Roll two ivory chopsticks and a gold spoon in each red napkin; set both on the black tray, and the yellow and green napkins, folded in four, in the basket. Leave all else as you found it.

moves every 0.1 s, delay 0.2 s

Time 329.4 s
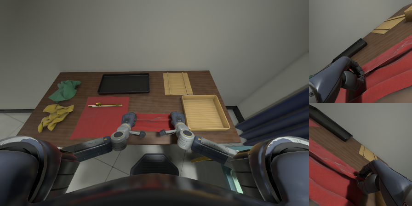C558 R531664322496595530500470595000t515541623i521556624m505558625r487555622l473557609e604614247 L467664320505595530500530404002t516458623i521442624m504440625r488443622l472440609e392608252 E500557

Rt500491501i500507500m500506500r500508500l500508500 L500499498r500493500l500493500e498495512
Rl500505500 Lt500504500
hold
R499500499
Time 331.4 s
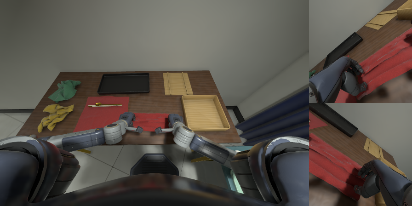C558 R525657310495600505505495600031t515524625i521570625m504570625r487571622l473572609e599619249 L466657313505600505496505400031t515476624i521430626m504430625r488430622l472428609e387597263 E500557

hold
L501500499
hold
hold
R500499499
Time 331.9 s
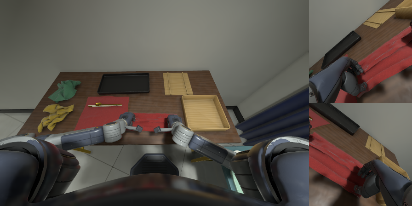C558 R524657309495600501505499600031t515524625i521570625m504570625r487571622l473572609e597620249 L466657312505600501494501400031t515476624i521430626m504430625r488430622l472428609e386596264 E500557

R500500499t500501500i500499500m500499500r500499500l500499500 L500501499499500500500t500499500i500501500m500501500r500501500l500501500
R499502499499500500500 L500503498
R499506499498500500500t500503499r500497500l500497500 L500505497498500501500t500498500i500502500r500503500l500503500
R499508499497500500500t500507499i500497500m500499500 L501507497497500501500t501493499i500504499m500501500
R499509499497500500500t500502500i500499500r500497500l500497500 L501509497497500500500t500498500i500502500r500503500l500502500
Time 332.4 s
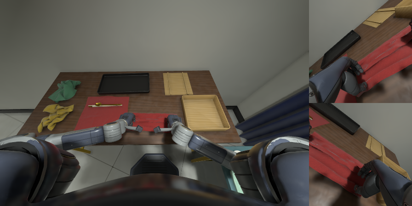C558 R524658309495600500505500600030t515525625i521569625m504569625r487570622l473571609e596620249 L466658312505600500494500400029t515475624i521431626m504431625r488430622l472429609e386596265 E500557

R499509499498500500500t500504499i500498499m500499499 L501509497497500500500t500495499i500503499m500502499
R500508499499500500500t500499500i500498500m500497500 L500509498t500501500i500499500m500501500
R500508499t500502500m500499500 L500508499t500496499i500502500m500501500
R500508499t500505499i500497500m500499500 L500507499t500501500i500499500m500499500
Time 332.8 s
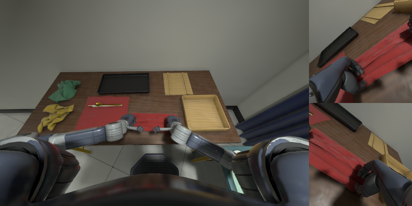C558 R524662308495600496505504600023t515530624i521567625m504568625r487566622l473568610e595621249 L467662310504600495495495400022t515470624i521435625m504433625r488434622l472431609e387597265 E500557

R500508499t500498500i500501500 L500507499t500497500i500502500m500501500r500504500l500504500
R501506499i500501500m500499500 L500506499t500493498i500504499m500502499l500505500
R501504499t500496501 L501504499
R500502499 L500502499t500495499m500502500r500502500
